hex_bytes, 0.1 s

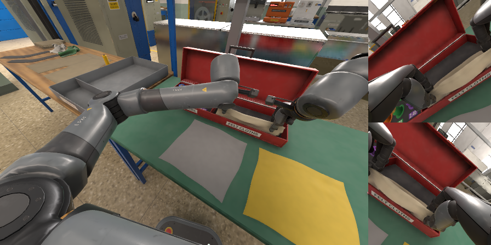R 330 337 308, 0 100 0, 51 0 86, 0, tips 16 37 124, 24 52 125, 6 53 125, -14 43 56. L 176 335 408, 1 100 -1, -50 0 -87, 0, tips 17 -35 124, 24 -51 125, 6 -50 125, -14 -43 57. Base. Head 14 46. Camera 418, 0 72 70, 100 0 0

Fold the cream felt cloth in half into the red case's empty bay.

801786808800800800FFF80080080080080080080080080080080080080287780D800800800FFF800800800800800800800800800800800800800800800800800
